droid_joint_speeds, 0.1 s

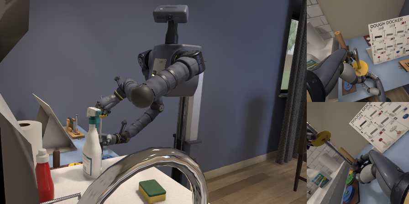R joints -23 7 -13 84 -13 35 95, 397 -89 71, 52 85 -3, 85 -51 16, 22, tips 15 28 124, 21 65 126, 6 66 126, -11 63 122, -28 61 109. L joints 65 17 -96 124 17 -89 127, 402 -82 229, 8 -47 -88, -98 -18 0, 38, tips 15 -10 124, 16 -80 125, 6 -45 63, -10 -43 56, -22 -42 51. Torso joints 867. Base. Camera 788 1162 535, -48 -86 -17, -88 48 7

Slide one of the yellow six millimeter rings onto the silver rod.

[0.00, 0.00, 0.00, -0.01, 0.00, 0.01, 0.00, 0.93, 0.000, 0.000, 0.000, 0.000, 0.000, 0.000, 0.000, 0.000, 0.000, 0.000, 0.000, 0.000, 0.000, 0.000, 0.000, -0.33, 0.03, -0.31, -0.39, -0.49, 0.40, 0.11, 0.77, 0.000, 0.000, 0.000, 0.000, 0.000, 0.000, 0.000, 0.000, 0.000, 0.000, 0.000, 0.000, 0.000, 0.000, 0.000, 0.003, 0.000, 0.000, 0.00]
